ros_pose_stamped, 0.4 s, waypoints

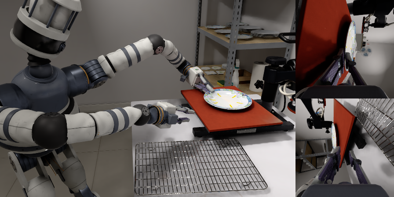R 411 356 868, 19 92 -34, -7 -33 -94, 24. L 372 635 863, 90 -27 -34, 33 -9 94, 3. Camera 818 -330 1304, -60 68 -42, 76 65 -3
right_pose: {position: {x: 0.4115, y: 0.3562, z: 0.8675}, orientation: {x: -0.815, y: 0.084, z: -0.057, w: 0.571}}
right_gripper: {position: 0.0244}
left_pose: {position: {x: 0.3720, y: 0.6351, z: 0.8633}, orientation: {x: 0.657, y: 0.491, z: 0.340, w: 0.461}}
left_gripper: {position: 0.0028}

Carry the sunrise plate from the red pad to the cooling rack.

right_pose: {position: {x: 0.4114, y: 0.3561, z: 0.8675}, orientation: {x: -0.815, y: 0.084, z: -0.057, w: 0.571}}
left_pose: {position: {x: 0.3663, y: 0.6094, z: 0.8625}, orientation: {x: 0.657, y: 0.490, z: 0.340, w: 0.461}}
left_gripper: {position: 0.0000}
